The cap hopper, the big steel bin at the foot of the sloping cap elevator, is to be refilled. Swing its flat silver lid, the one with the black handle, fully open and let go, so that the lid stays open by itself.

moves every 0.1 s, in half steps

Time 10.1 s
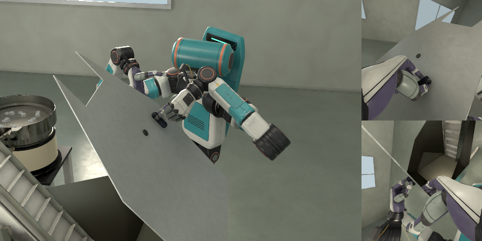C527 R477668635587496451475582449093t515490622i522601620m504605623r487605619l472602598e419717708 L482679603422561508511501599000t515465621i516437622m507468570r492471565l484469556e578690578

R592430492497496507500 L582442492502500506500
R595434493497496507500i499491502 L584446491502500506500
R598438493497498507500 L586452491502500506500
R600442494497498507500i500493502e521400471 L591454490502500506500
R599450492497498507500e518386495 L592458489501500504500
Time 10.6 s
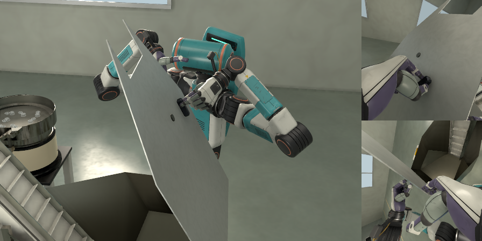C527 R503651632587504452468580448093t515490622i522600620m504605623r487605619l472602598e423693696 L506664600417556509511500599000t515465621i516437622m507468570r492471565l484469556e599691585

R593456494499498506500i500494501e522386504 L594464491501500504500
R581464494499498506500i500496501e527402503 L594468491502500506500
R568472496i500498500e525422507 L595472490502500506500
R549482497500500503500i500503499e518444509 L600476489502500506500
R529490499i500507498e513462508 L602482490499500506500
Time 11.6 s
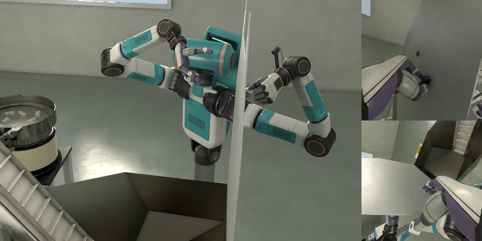C527 R521643630588507452465578448093t515490622i522603619m504605623r487605619l472602598e430666699 L556655595411545509510501599000t515465621i516437622m507468570r492471565l484469556e633709616

L570506492e517532535
R500500500 L557508494501500502500e511526526
L544506496501500502500e507526517
L532506497501500502500
L520504498
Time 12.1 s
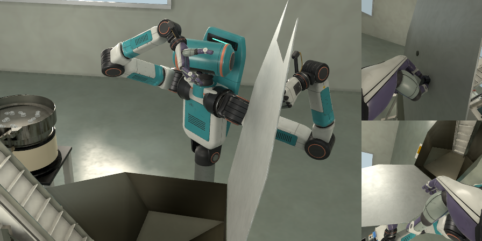C527 R521644630588507452465578448093t515490622i522603619m504605623r487605619l472602598e430666698 L570657593410542509510500599000t515465621i516437622m507468570r492471565l484469556e636717623

L512502499
L504500499
L504500499500500500500
L507502500
hold
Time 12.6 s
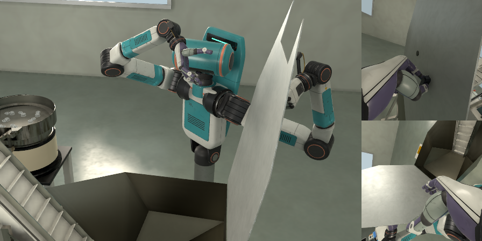C527 R521644630588507452465578448093t515490622i522603619m504605623r487605619l472602598e430666698 L571657593410542509511501599000t516465621i516437622m507468570r492471565l484469556e636718625

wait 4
R506498501
hold
hold
Lt504465480i508541478
R501500504 L504502499t501482493i503522493r500500499
R497500507 L503502500t501500500i500499500r500500499l499500500
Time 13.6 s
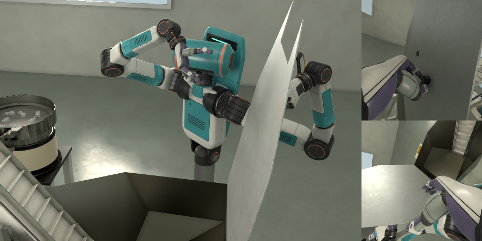C527 R521643631587507452465578448093t515490622i522603619m504605623r487605619l472602598e430666699 L571657593410542509511501599000t516466621i516437622m507468570r493471565l484469556e636718625

R492498513 L501500502t500500499r499500500l500500499
R489496520 L500500500t500500499r499500500l501500500
R484496526 Lt499500500i501500500r501500500l501500500
R480494531 L500500500t500501500i500499500r501500500
R478494532 L506500501t500505500i500494500m500500502r500500501l500500502
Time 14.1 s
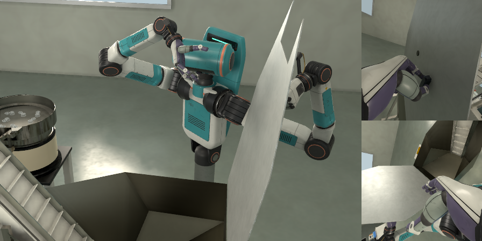C527 R517643637587507452465578448093t515490622i522603619m504605623r487605619l472602598e427668703 L571658593410542509511500599002t516469621i516434622m507468570r493471565l484469556e636718625

R478496535 L512502499t499513500i499489500m500499507r499499506l499500505
R476494536 L523504498t499515501i499486501m500500509l499500510
R475494537 L535506498t499513500i499486500m499497512l499500506
R475494537 L552508501t500507500i500492500m499497509r499499503l500500504
R476494536 L563510507t500503500i500497500m500498504r499499503l500499502
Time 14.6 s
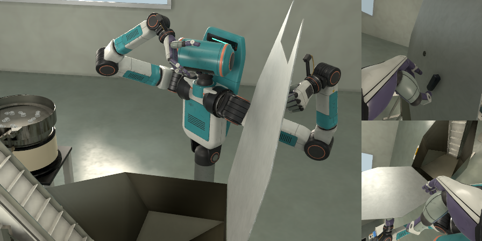C527 R510641646587507452465578448093t515490622i522603619m504605623r487605619l472602598e423670711 L581659593410542509511500599029t515485621i515416623m506465584r492470572l482469564e637720627

R480494534 L572510516i500501500m500499503r500499503l500499502
R480496531 L574512522i500502500m500499503r500499503l500499502e515510546
R482496527 L567510526i500503500r500499503l500499502
R484496523 L558508530r500500503l500499505
R490496517 L543506526r500500502
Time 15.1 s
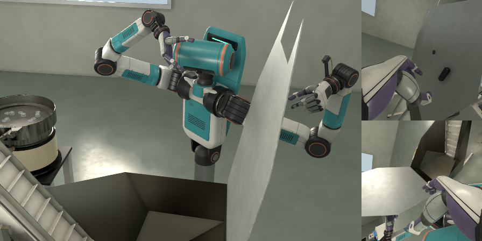C527 R505640654587507452465578448093t515490622i522603619m504605623r487605619l472602598e420672717 L597662599410542509510501599029t515486622i515419623m506464586r491469577l482468568e639723637

R494498509 L528504519
L514502510
hold
hold
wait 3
R497500500 L498500501
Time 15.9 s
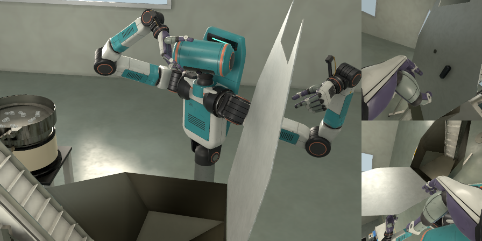C527 R504640655588507452465578448093t515490622i522603619m504605623r487605619l472602598e420673718 L601663601410542509511500599029t515486622i515419623m506464587r491469578l482467570e640723638

hold
hold
hold
L500500500
hold
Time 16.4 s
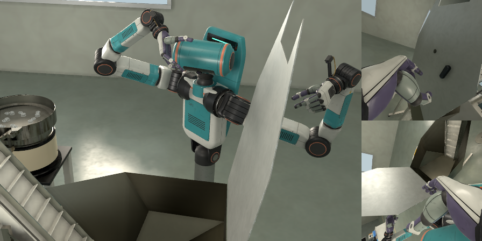C527 R504640654588507452465578448093t515490622i522603619m504605623r487605619l472602598e419673718 L601663601410542509511500599029t515486622i515419623m506464587r491469578l482467570e640724638

hold
hold
hold
hold
hold
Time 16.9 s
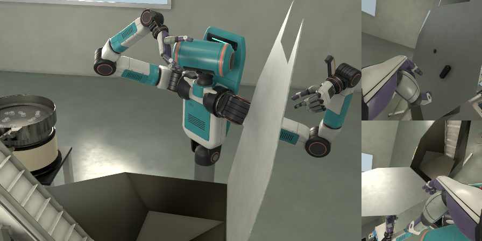C527 R504640654588507452465578448093t515490622i522603619m504605623r487605619l472602598e419673718 L601663601410542509511500599029t515486622i515419623m506464587r491469578l482467570e640724638

done
